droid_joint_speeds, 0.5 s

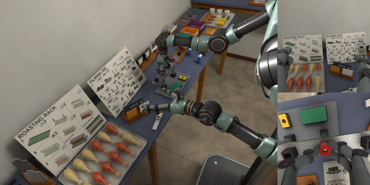R joints 43 -5 45 -4 -87 -77, 624 -189 167, 0 0 -100, 17 99 0, 14, tips 0 -15 143, 12 16 145, -12 16 145. L joints -36 10 139 0 -23 92, 452 238 383, 98 -7 -18, -10 -99 -11, 126, tips 0 75 145, 12 -74 147, -12 -74 147. Torso joints 930. Base. Camera 157 747 1000, 43 -58 -69, -86 -51 -11

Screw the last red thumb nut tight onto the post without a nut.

[-0.02, 0.00, 0.04, 0.00, -0.02, 1.97, 1.00, 0.000, 0.000, 0.000, 0.000, 0.000, 0.000, 0.000, 0.000, 0.000, 0.00, 0.00, 0.00, 0.00, 0.00, -0.01, 0.00, 0.000, 0.000, 0.000, 0.000, 0.000, 0.000, 0.000, 0.000, 0.000, 0.000, 0.000, 0.000, 0.000]
